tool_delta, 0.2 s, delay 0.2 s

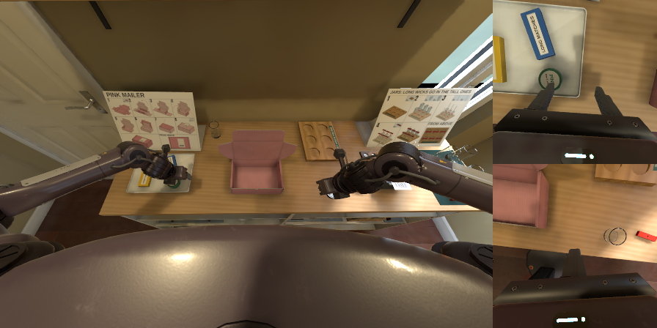R 284 576 223, -5 97 24, 98 0 20, 0. L -296 670 310, 0 97 24, 100 0 0, 75. Base. Head 0 60. Camera 762, 0 87 49, 100 0 0

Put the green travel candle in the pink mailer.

R500500500 L500442523500500500500 B500500500 E501500
